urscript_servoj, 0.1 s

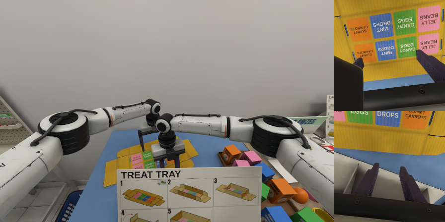R joints 84 7 -100 75 98 -88 51, 424 -17 865, -23 -9 -97, 29 -96 2, 50. L joints 86 4 -104 45 98 -77 -119, 593 68 862, 0 0 -100, -34 94 0, 128. Torso joints 386. Base. Camera 159 0 1376, 84 0 -54, 0 -100 0
servoj([1.4734, 0.1277, -1.7446, 1.3141, 1.7087, -1.5360, 0.8823]) # right
rq_move(156) # right
servoj([1.5053, 0.0710, -1.8216, 0.7927, 1.7053, -1.3487, -2.0765]) # left
rq_move(0) # left
set_torso([0.386])
set_base([0.000, 0.000, 0.0000])

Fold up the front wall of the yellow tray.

servoj([1.4745, 0.1315, -1.7436, 1.3190, 1.7066, -1.5331, 0.8830]) # right
servoj([1.4939, 0.0653, -1.8220, 0.7797, 1.7004, -1.3408, -2.0818]) # left
set_base([0.000, 0.000, 0.0003])
